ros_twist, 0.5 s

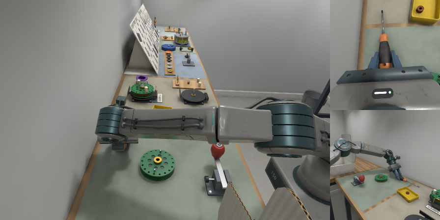R 727 -84 877, 5 -62 -78, -100 -8 -1, 33. Camera 615 439 1348, -4 -83 -55, -100 1 6

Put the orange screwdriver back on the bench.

twist: {linear: {x: 0.000, y: 0.004, z: 0.032}, angular: {x: 0.00, y: 0.00, z: 0.01}}
gripper: {position: 0.044}
